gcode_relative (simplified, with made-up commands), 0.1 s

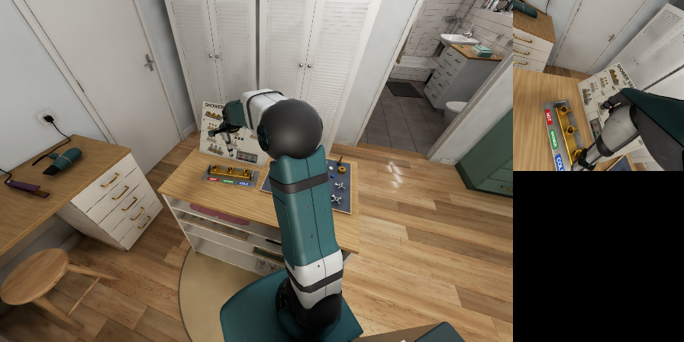R 657 19 259, 0 0 -100, 100 0 0, 72, tips 15 -12 123, 15 105 124, 6 43 76. Base. Head -21 46. Camera -10 144 774, 66 -25 -71, -37 -93 -1

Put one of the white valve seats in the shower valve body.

G91 G1 X0.0 Y0.0 Z0.0 A0.0 B0.0 C0.0 S71.9
